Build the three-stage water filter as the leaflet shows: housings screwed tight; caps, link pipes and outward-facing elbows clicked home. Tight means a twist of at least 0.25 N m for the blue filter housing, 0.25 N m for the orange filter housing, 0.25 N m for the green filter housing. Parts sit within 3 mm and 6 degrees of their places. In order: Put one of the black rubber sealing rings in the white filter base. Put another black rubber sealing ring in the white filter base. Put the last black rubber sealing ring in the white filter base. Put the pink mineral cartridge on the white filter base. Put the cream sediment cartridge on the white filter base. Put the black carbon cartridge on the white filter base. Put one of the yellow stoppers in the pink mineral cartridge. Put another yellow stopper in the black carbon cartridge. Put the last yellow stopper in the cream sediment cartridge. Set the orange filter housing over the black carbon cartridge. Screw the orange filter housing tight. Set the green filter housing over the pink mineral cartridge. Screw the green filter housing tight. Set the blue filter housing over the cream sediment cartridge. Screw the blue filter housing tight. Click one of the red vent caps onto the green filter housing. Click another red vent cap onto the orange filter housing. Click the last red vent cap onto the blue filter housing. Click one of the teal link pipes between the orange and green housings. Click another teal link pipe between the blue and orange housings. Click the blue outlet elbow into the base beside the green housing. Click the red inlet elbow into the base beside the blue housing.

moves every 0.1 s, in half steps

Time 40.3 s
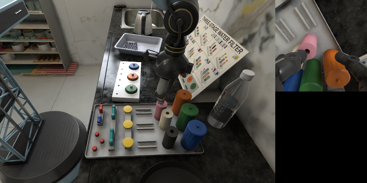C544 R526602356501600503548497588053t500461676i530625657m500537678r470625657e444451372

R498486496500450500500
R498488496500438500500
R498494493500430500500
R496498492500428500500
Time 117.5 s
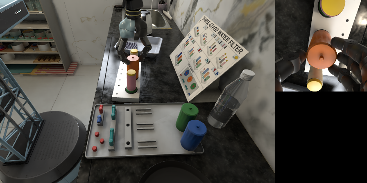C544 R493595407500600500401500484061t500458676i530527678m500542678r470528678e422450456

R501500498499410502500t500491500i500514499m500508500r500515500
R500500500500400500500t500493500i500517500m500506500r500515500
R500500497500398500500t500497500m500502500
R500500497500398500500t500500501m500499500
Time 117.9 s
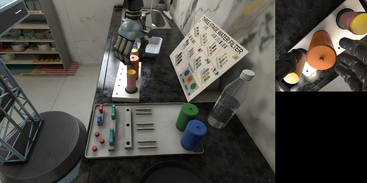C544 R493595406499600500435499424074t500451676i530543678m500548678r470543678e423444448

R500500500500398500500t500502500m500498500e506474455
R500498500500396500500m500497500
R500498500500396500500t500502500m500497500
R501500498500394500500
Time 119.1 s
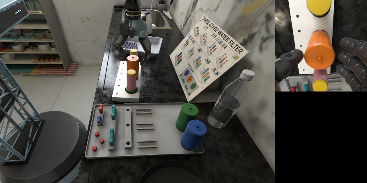C544 R494595407500600500600500501068t500453676i530544678m500545678r470544678e427431414

R500500500500384500500
R499500502500384500500
R498498499500384500500
R498500499499384502500
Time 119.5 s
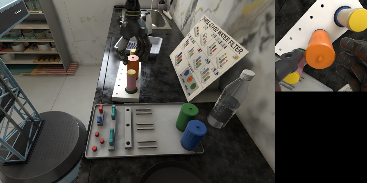C544 R494595407501600500568499574068t500453676i530544678m500545678r470544678e427430403

R498500499499384502500
R499502502500384500500
R498500499500384500500
R498500499500384500500
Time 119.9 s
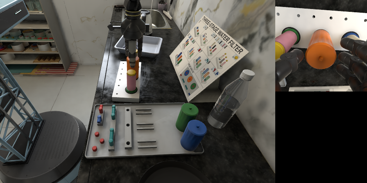C544 R493595407500600500492500600068t500453676i530544678m500545678r470544678e429431391

R498500499500384500500
R498500499500384500500
R498500499500384500500e507512441
R500500500500386500500
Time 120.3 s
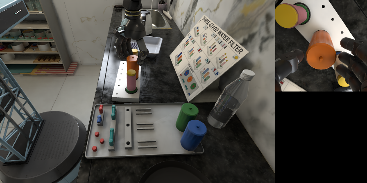C544 R493595407500600500422500562068t500453676i530544678m500545678r470544678e430432378

R500502500500388500500
R500502497499396502500
R498502499499406502500
R500502500502428501500
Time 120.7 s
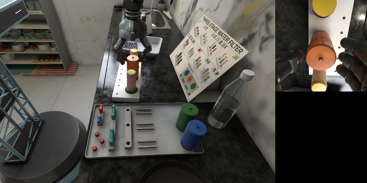C544 R493595407500600500400500496068t500453676i530544678m500545678r470544678e431436367

R500502500502450501500
R498502499500472500500
hold
hold
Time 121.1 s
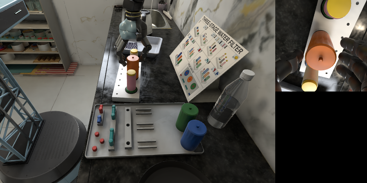C544 R493596407499600500402499479068t500453676i530544678m500545678r470544678e432438363

hold
R501500498t500501500i500499500m500499500r500499500
Rt500504500i500496500m500496500r500496500
Rt500505500i500495500m500495500r500495500
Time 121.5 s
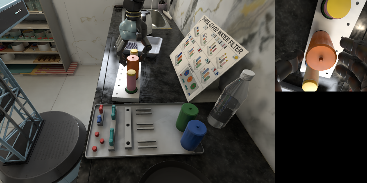C544 R493596407499600500402500479067t500454676i530543678m500544678r470543678e432438363

Rt500505500i500495500m500495500r500495500
Rt500505500i500495500m500495500r500495500
Rt500505500i500495500m500494500r500495500
Rt500505500i500495500m500494500r500495500
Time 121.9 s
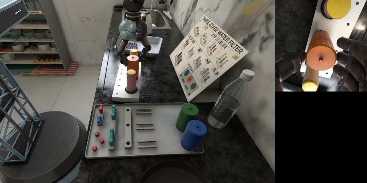C544 R493596407499600500402500479056t500459676i530537678m500538679r470536678e432438363

Rt500500499i500495500m500499500r500494500
Ri500495500r500494500
Ri500495500m500500499r500494500
Ri500495500r500494500
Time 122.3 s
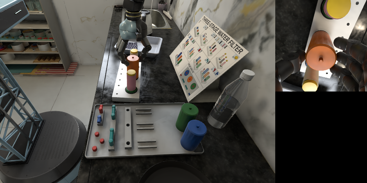C544 R493596407499600500402499479057t500458676i530531678m500539678r470529678e432438363

Ri500495500r500494500
Ri500495500r500494500
Ri500495500r500494500
Rt500500501i500495500r500499500
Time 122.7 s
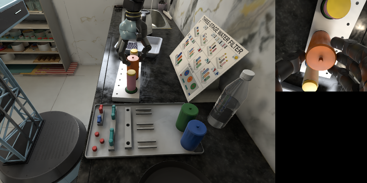C544 R493596407499600500402499479057t500458675i530525678m500539678r470524679e432438363

Ri500495500
Ri500495500
R500500500t500503500i500499500m500499500r500496499
Rt500507499i500498499m500497500r500494499
Rt500510498i500496498m500495499r500493498
Ri500495498m500495499
R500500500500510500500t500510498i500494498m500494499r500492498
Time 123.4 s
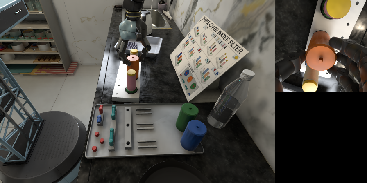C544 R493596407499600500402499479055t500460676i530523678m500538678r470524679e432438363

R500500500500526500500t500510498
R500500500500550500500
R500500500500570500500
R502500501500590500500e493482552
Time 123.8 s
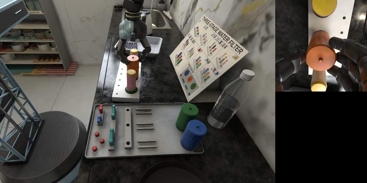C544 R493596407499600500400499503054t500460676i530522678m500538678r470523679e432436368

R502500501501602498500
R502500501500610500500
R502500501500614500500
R502500501500616500500
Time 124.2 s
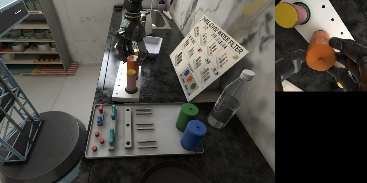C544 R493596407500600501434499575054t500460676i530522678m500538678r470523679e430433379

R502500501498618499500
R503500503500618500500
R504500501500616500500
R504500501500616500500e494496567
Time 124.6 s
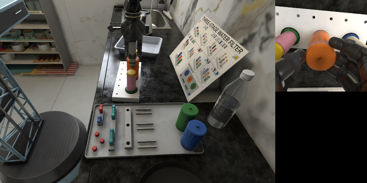C544 R493596407500600501510499599054t500460676i530522678m500537678r470523679e429431391

R503500500500616500500
R503500500500616500500
R503500500500616500500
R503500500500618500500
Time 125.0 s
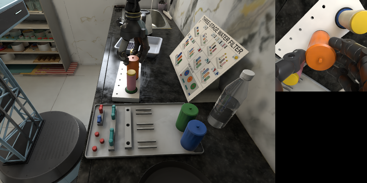C544 R493596407500600500580500561054t500459676i530522678m500537678r470522679e428431404

R503500500498618499500
R503500500498616499500
R501500498500616500500
R501500498501616498500
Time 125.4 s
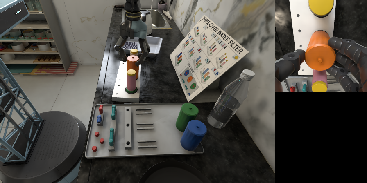C544 R493597407500600500599500483054t500459676i530522678m500537678r470522679e427432416

R501500498500616500500e494514567
R501500498500614500500
R502500501500614500500
R500500500500612500500
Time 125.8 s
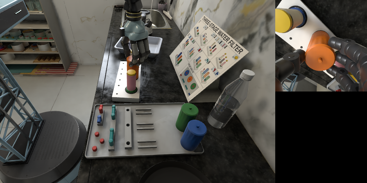C544 R493597407499600500564500423054t500459676i530522678m500537678r470522678e426436428

R500500500500608500500
R502500501500606500500
R502498501500606500500e491526560
R502498501500606500500
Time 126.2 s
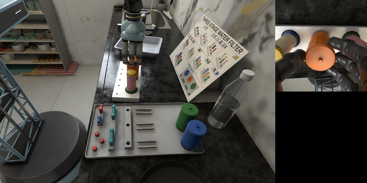C544 R493597406499600500483500401054t500459676i530522678m500537678r470523679e425440439

R502500501500604500500
R502500501500602500500
R502500501500600500500
R502500501500600500500e492532550
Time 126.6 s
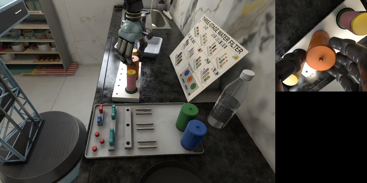C544 R493597407499600500428499430054t500460676i530522678m500538678r470523679e424446449

R502500501501596498500
R502500501501588498500
R502498501500570500500
R502498501500548500500
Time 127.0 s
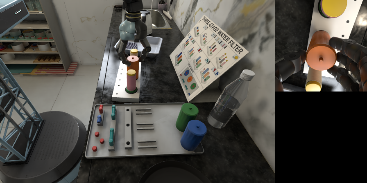C544 R493597406499600501401500488054t500460676i530523678m500538678r470523679e423452457

R502498501500528500500
hold
hold
hold
